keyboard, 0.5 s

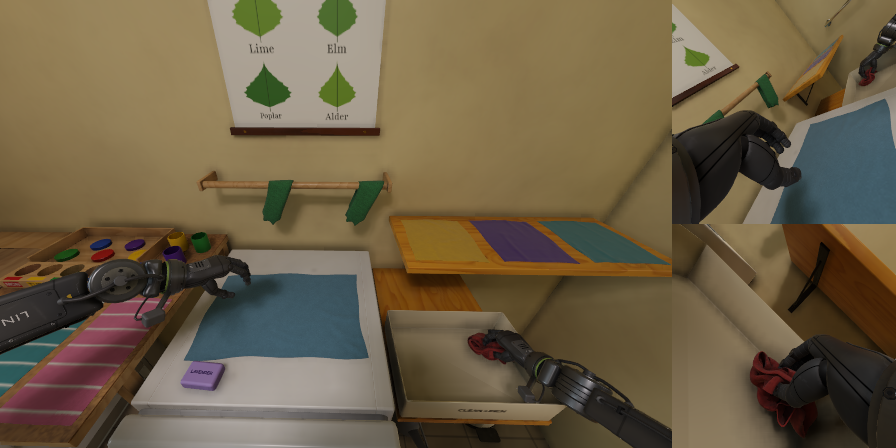R 433 627 353, -7 91 40, -16 -41 90, 9, tips 12 30 104, 18 51 105, 3 52 105, -11 48 103, -24 47 92. L -221 387 355, 32 91 27, -69 42 -59, 29, tips 12 -19 105, 18 -60 106, 3 -60 105, -10 -61 102, -24 -62 92. Base. Head 0 32. Camera 669, 0 53 85, 100 0 0

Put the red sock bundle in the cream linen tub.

R> d3 f1 s11 x9
